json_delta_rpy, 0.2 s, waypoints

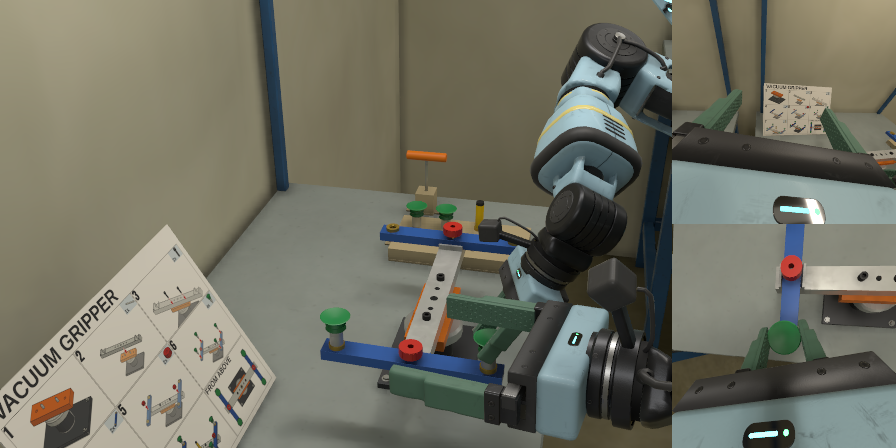R 475 25 181, 50 14 -85, 28 -96 0, 40. L 472 370 436, 99 -15 -8, -16 -98 -9, 110. Base. Camera 373 870 825, 29 -83 -48, -95 -31 -5

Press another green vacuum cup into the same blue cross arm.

{"right": {"rotation": {"roll": 0.0, "pitch": 0.1, "yaw": 0.0}, "grip": 0.27}, "left": {"position": {"x": -0.3, "y": -0.1, "z": -0.6}}, "base": {"forward": 0.0, "left": 0.1, "turn_left": 0.0}}
